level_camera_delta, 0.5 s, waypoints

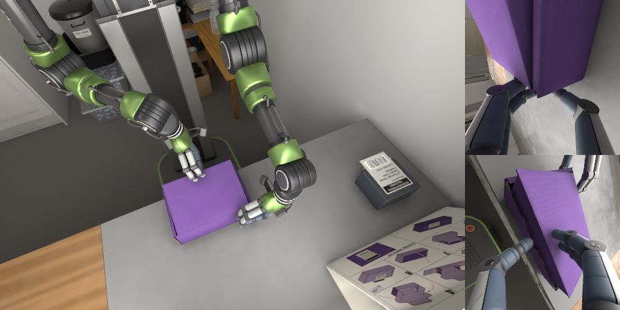R -156 638 378, 33 83 -44, 4 -48 -88, 35, tips 0 -24 145, 12 23 146, -12 33 147. L -20 707 239, -75 62 -24, 59 79 18, 13, tips 0 15 145, 12 -15 147, -12 -15 147. Base. Camera 753, -7 83 56, 100 8 0

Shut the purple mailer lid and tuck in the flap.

R500528507505510518518t500490501i500510501m500504499 L500500500500500500501t500500500i500500500m500499500 B500500500
